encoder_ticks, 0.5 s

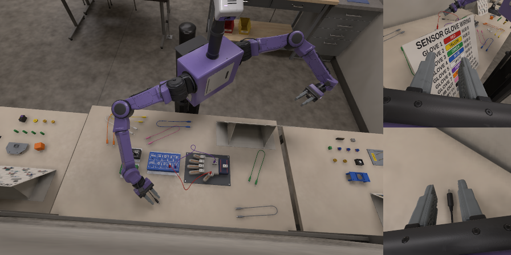R joints 111 118 40 85 141 33 -96, 368 -637 864, 78 11 -62, 14 -99 0, 34. L joints 122 57 25 68 54 -120 102, 498 344 1122, -15 -96 -24, -99 15 0, 38. Torso joints 823. Base. Camera 553 -604 1960, -33 34 -88, 63 77 6
3309,3391,2499,3019,3652,2422,952,34,3434,2700,2331,2823,2662,681,3206,38,823,0,0,2048

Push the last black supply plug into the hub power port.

3403,3405,2411,2986,3641,2408,937,24,3435,2699,2331,2824,2662,682,3207,38,822,0,0,2048
